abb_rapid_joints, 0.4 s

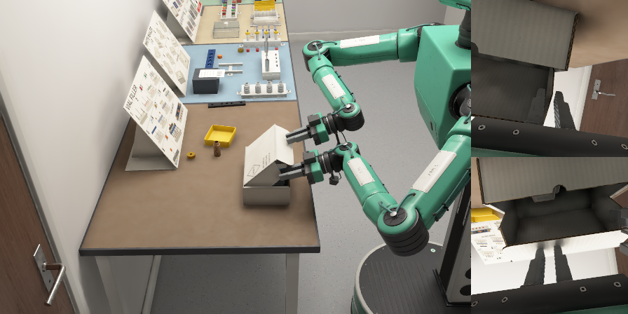R joints 79 16 -101 119 6 -100 99, 575 27 165, 94 3 -35, -4 100 -2, 15. L joints 62 46 -90 126 -11 -80 93, 603 160 117, 95 -1 -31, 0 100 -2, 15. Torso joints 684. Base. Camera 657 1409 1075, 6 -81 -58, -100 -4 -5
T_ROB_R: MoveAbsJ [79.1,15.8,-100.6,119.0,6.1,-99.8,99.5], vmax, fine, tool0;
T_ROB_R: g_MoveTo 15.1;
T_ROB_L: MoveAbsJ [61.6,45.6,-90.3,125.7,-11.2,-80.0,93.1], vmax, fine, tool0;
T_ROB_L: g_MoveTo 15.0;
Set_torso [684.2];
Set_base [0.0,0.0,0.0];

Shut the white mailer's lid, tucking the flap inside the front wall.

T_ROB_R: MoveAbsJ [79.0,15.9,-100.7,118.9,6.0,-99.6,99.5], vmax, fine, tool0;
T_ROB_L: MoveAbsJ [66.2,53.1,-89.3,131.4,-0.1,-73.2,89.5], vmax, fine, tool0;
